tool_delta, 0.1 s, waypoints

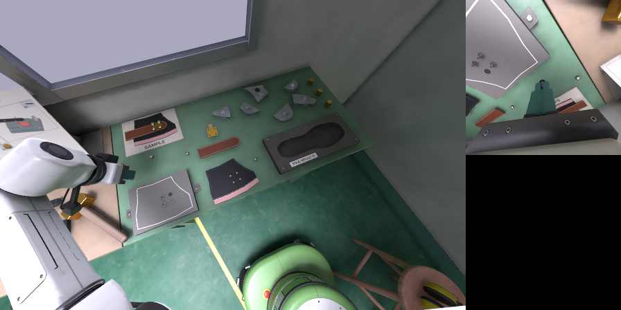R -325 472 134, 2 98 20, -99 -1 14, 3. Base. Head -22 67. Camera 552, 0 92 39, 100 0 0

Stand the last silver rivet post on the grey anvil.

R521405497501500500497 B500500500 E500500
